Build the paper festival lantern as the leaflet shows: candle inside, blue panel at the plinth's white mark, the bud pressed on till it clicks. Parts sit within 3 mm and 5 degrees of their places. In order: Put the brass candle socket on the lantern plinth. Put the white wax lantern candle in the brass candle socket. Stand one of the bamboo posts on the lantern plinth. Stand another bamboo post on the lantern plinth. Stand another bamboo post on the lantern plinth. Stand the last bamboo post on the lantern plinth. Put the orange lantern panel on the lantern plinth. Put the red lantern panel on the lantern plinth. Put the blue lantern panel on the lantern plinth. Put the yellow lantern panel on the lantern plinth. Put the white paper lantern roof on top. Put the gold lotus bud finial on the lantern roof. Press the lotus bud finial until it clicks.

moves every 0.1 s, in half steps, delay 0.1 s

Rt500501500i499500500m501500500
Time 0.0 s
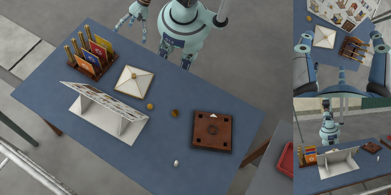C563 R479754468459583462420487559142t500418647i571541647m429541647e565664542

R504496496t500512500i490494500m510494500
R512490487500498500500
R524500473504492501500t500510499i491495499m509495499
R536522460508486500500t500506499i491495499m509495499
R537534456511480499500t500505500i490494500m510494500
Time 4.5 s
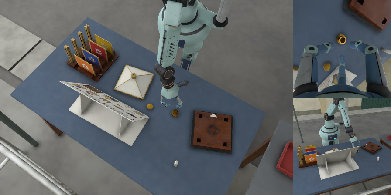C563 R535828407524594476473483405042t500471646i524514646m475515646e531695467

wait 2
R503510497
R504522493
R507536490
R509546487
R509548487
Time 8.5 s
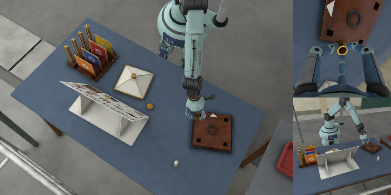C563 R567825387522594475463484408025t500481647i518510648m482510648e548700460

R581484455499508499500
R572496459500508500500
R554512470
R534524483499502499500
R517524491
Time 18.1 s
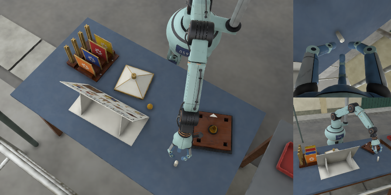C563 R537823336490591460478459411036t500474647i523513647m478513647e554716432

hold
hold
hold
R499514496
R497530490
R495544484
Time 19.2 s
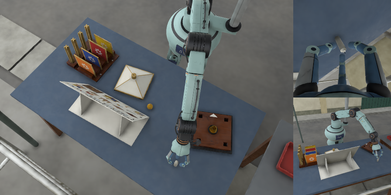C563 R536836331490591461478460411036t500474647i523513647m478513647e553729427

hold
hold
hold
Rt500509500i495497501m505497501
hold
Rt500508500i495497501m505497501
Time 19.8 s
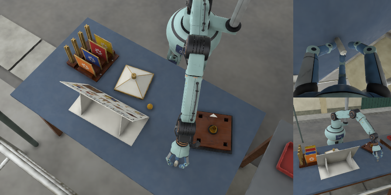C563 R536838331490591461478459411033t500476647i522513647m478513648e553731427

Ri494496500m507496499
Ri493496499m507495499
Ri493496499m506496499
Ri493496498m506496498
Rt500502499i490495496m510495496
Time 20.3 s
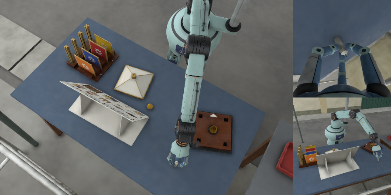C563 R536838331490591461478459411016t500484647i514508648m486508648e553731427

Ri488495495m511495495
Rt500504498i487496494m513496494
Rt500505498i487497494
Rt500506498i486498494m514498494
R500498500
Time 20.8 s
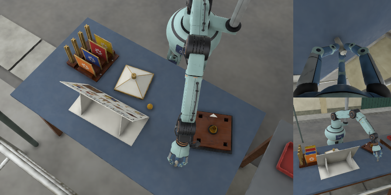C563 R536838331490591461478459411014t500484647i513507648m487506648e553731427

R504482502
R512462509
R533450527500504500500
R555448549500506500500
R569452558500506500500
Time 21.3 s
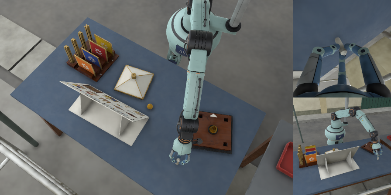C563 R539831333490591460477459412014t500485647i513507648m487507648e555723429

R575460563503508500500
R577468565503510500500
R577470565500510500500
R579472565500508500500
R579474565503508500500
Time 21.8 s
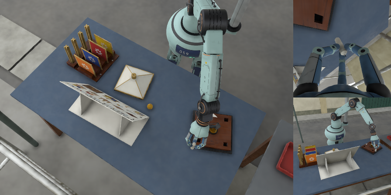C563 R561820352486591461470459414014t500485647i513507648m487507648e568700441

R581478567503508500500
R578482567502508499500
R573488563502508499500
R565496556500506500500
R550512540500504500500
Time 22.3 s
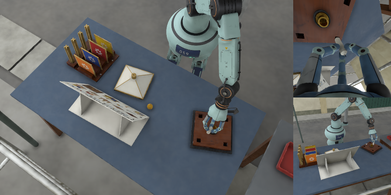C563 R582815370484591463464459416014t500485647i513507648m487507648e578691449

R534524525
R515526514
R504520505
hold
R500504500
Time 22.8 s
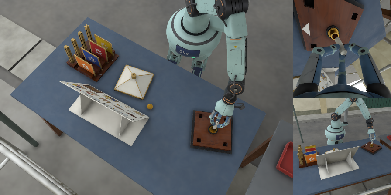C563 R588820375483591463463459417014t500485647i513507648m487507648e581692448

hold
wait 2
R500502500
R501506502
R502510503
R502512503
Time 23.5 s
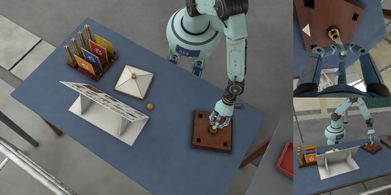C563 R588820375483591463462459417014t500485647i513507648m487507648e581693448

R501510502
R501510502
R501512502
R500512500
R500512500
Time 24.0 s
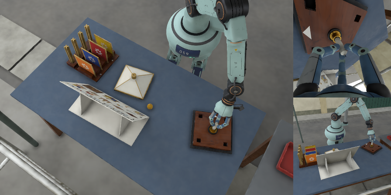C563 R588824376483591463463459417014t500485647i513507648m487507648e582695446

R500510500
R502510499
R502512499
R500512500
R500510500
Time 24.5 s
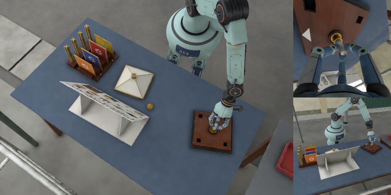C563 R588827376483591463462460417014t500485647i513507648m487507648e582697445

R500510500
R500508500
R500500500
hold
hold
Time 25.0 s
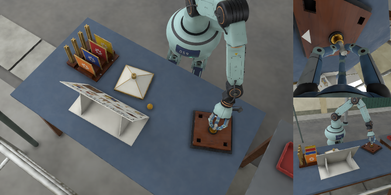C563 R588828376483591463463459417014t500485647i512508648m487508648e583698444

hold
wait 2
Rt500499500i487496494m503498498
Rt500499500i494498497m502499499
Rt500501500i501500500m501500500
Rt500499500i503502501m500502500
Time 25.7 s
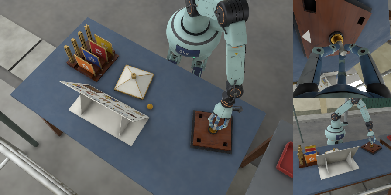C563 R588828376483591463462459417016t500484647i512508648m485508648e583698444

Rt500496499i505503500m498503499
Rt500488500i511506499m491506499
Rt500491500m491505499
Rt500495500i506503499m495503499
hold
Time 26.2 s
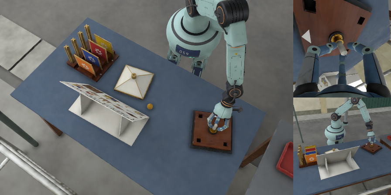C563 R588829376483591463463460417037t500474647i523514647m477513647e583698444

R498494501t500498500i501500500m499501500
R498472501i501500500
R498448501m499500500
R495430504
R482416513
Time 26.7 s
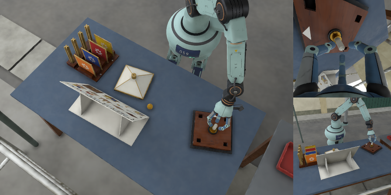C563 R588821376483591463463459417040t500472647i524514647m476514647e581691449

R456410531
R431416545
R412434556502502499500
R401450565500502497500
R396466568499502498500
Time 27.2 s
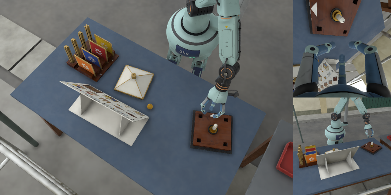C563 R571799387484591463462459417040t500472647i524514647m476514647e569675469

R395474570499502498500
R398482567500504497500
R404488562
R418490554
R429492549501502502500
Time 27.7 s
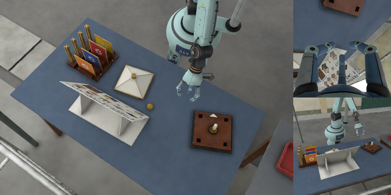C563 R544793404486591461459459418040t500472647i524514647m476514647e560668485

R434494545
R435494544504502502500
R431492547505502504500
R424492555505502504500
R411492565508504507500
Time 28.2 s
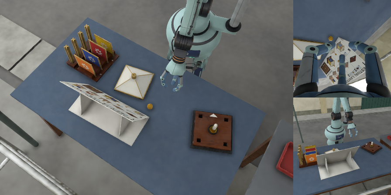C563 R527791416484592463458460419040t500472647i524514647m476514647e558666490

R401490575509506508500
R397490580510506510500
R399492582510506510500
R400492583510504513500
R399490586510504513500
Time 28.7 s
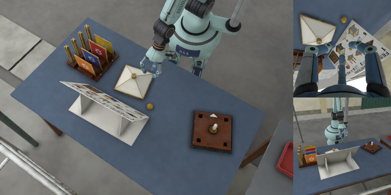C563 R499789438476593471457463418040t500472647i524514647m476514647e556665497

R401490588507506510500
R404492588506506508500
R405494590505504506500
R404492592
R408492590500502503500
